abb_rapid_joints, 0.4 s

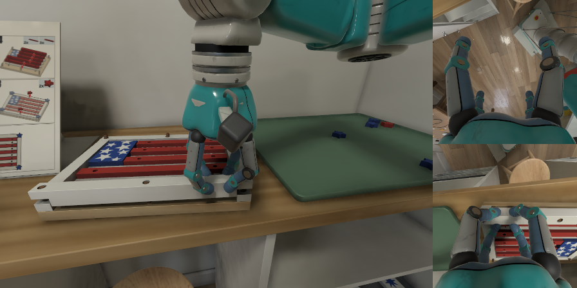R joints 63 56 -61 135 77 -96 77, 322 -194 52, 6 -2 -100, 97 22 5, 25, tips 0 -18 121, 19 0 122, 0 20 122, -20 0 122. L joints 73 69 -42 130 -73 106 -11, 333 248 202, 0 0 -100, 0 -100 0, 126, tips 0 73 123, 73 0 123, 0 -73 123, -73 0 123. Torso joints 435. Base. Head -38 24. Camera 150 -57 202, 72 -56 -41, -62 -79 0
T_ROB_R: MoveAbsJ [62.5,55.6,-61.4,135.4,77.1,-96.1,77.1], vmax, fine, tool0;
T_ROB_R: g_MoveTo 25.1;
T_ROB_R: Set_thumb [0.0,-18.2,121.3];
T_ROB_R: Set_index [18.7,0.0,121.7];
T_ROB_R: Set_middle [0.0,20.3,122.4];
T_ROB_R: Set_ring [-19.5,0.0,121.9];
T_ROB_L: MoveAbsJ [72.9,68.9,-42.1,129.7,-73.0,105.8,-11.0], vmax, fine, tool0;
T_ROB_L: g_MoveTo 126.1;
T_ROB_L: Set_thumb [0.0,72.7,123.1];
T_ROB_L: Set_index [72.8,0.0,123.1];
T_ROB_L: Set_middle [0.0,-72.8,123.1];
T_ROB_L: Set_ring [-72.8,0.0,123.1];
Set_torso [435.3];
Set_base [0.0,0.0,0.0];
Set_head [-38.0,24.1];

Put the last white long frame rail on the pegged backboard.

T_ROB_R: MoveAbsJ [62.3,55.4,-61.6,135.2,76.7,-95.9,76.9], vmax, fine, tool0;
T_ROB_R: g_MoveTo 10.1;
T_ROB_R: Set_thumb [2.0,2.7,108.4];
T_ROB_R: Set_index [-13.3,2.0,96.7];
T_ROB_R: Set_middle [8.0,-11.3,102.0];
T_ROB_R: Set_ring [6.5,2.0,106.4];
Set_base [0.0,-0.1,0.0];
